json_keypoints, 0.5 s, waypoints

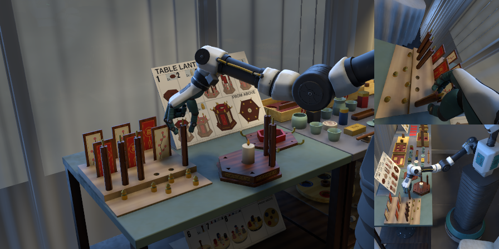R 680 -224 146, 0 0 -100, 86 51 0, 30, tips 15 24 125, 24 69 125, 7 69 125, -10 41 66, -22 40 59. Base. Camera 77 799 611, 47 -81 -36, -87 -48 -5
{"arm": {"points": [680.6, -224.0, 266.4, 659.0, -236.4, 146.4, 702.0, -211.0, 146.4], "thumb": [14.7, 24.1, 124.7], "index": [23.8, 68.8, 125.2], "middle": [6.6, 69.2, 124.8], "ring": [-9.6, 40.8, 65.8], "little": [-21.8, 39.5, 59.2]}, "base": [0.0, 0.0, 0.000]}

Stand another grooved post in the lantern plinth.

{"arm": {"points": [680.3, -224.0, 267.2, 663.8, -233.4, 147.2, 696.5, -214.0, 147.2], "thumb": [14.7, 31.1, 123.7], "index": [23.8, 63.8, 125.2], "middle": [6.6, 64.6, 125.8], "ring": [-10.5, 40.8, 65.1], "little": [-21.7, 39.5, 59.2]}}
